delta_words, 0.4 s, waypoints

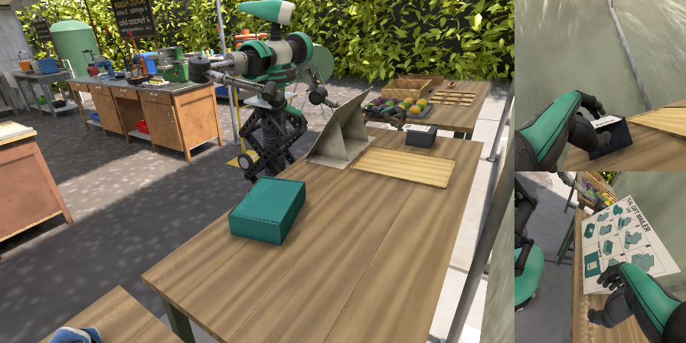R 117 463 1256, 0 100 -1, 93 0 37, 51, tips 15 14 124, 21 80 125, 4 80 125, -13 81 122, -27 83 109. L 672 533 1437, 19 48 -86, -45 82 36, 32, tips 15 -24 124, 24 -71 125, 6 -70 125, -10 -41 66, -21 -39 59. Base. Camera 618, -4 46 89, 100 9 0

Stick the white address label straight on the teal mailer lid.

R right 0 open 1t500500500i500500500m500500500r500500500 L right 19 down 7 near 30 tipright 1 close 4t500497500i500503500m500501500r500500500l500499500
